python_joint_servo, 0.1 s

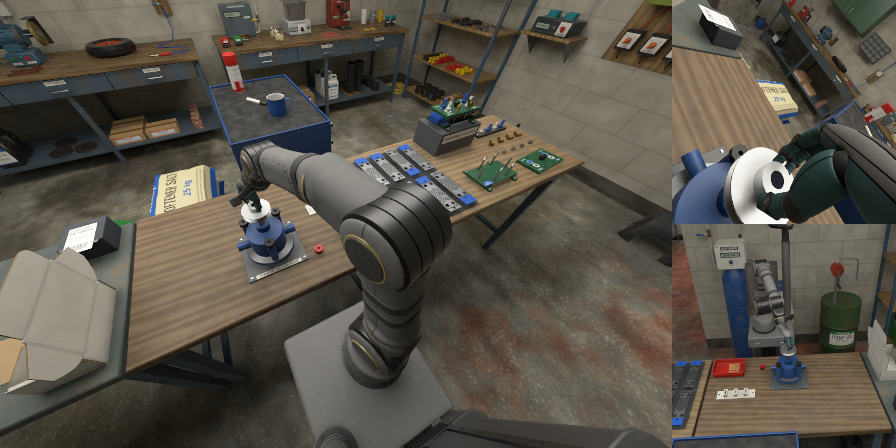R joints -17 2 -2 107 5 34 -7, 493 135 214, 0 0 -100, 95 32 0, 29, tips 13 18 104, 20 60 105, 5 60 105. Torso joints 513. Base. Camera 8 125 660, 56 -28 -78, -45 -89 0
arm.servo_j([-0.291, 0.039, -0.037, 1.874, 0.081, 0.589, -0.123])
arm.gripper.move(0.029)
arm.move_thumb(0.013, 0.018, 0.104)
arm.move_index(0.020, 0.060, 0.105)
arm.move_middle(0.005, 0.060, 0.105)
torso.move(0.513)
base.move(0.000, 0.000, 0.000)

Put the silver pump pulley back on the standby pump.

arm.servo_j([-0.290, 0.040, -0.038, 1.877, 0.084, 0.585, -0.127])
arm.gripper.move(0.014)
arm.move_thumb(0.015, 0.038, 0.099)
arm.move_index(0.019, 0.049, 0.103)
arm.move_middle(0.005, 0.050, 0.102)
